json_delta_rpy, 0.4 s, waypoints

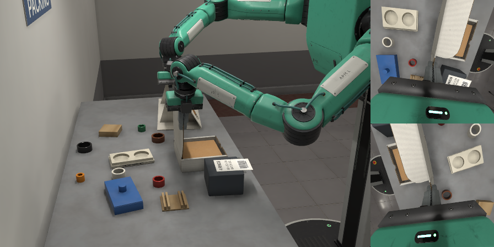R 668 -105 987, 2 24 -97, 100 -3 1, 2. L 665 99 985, 3 -24 -97, -100 -4 -2, 2. Base. Camera 841 1317 1494, -14 -92 -38, -99 16 -2

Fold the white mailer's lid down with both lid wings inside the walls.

{"right": {"position": {"x": -15.8, "y": 2.5, "z": 0.0}, "rotation": {"roll": 0.7, "pitch": -0.8, "yaw": -24.4}, "grip": 0.00}, "left": {"position": {"x": -14.8, "y": -3.7, "z": 0.0}, "rotation": {"roll": -1.2, "pitch": -1.2, "yaw": 24.4}, "grip": 0.00}, "base": {"forward": -0.3, "left": -0.2, "turn_left": -0.1}}
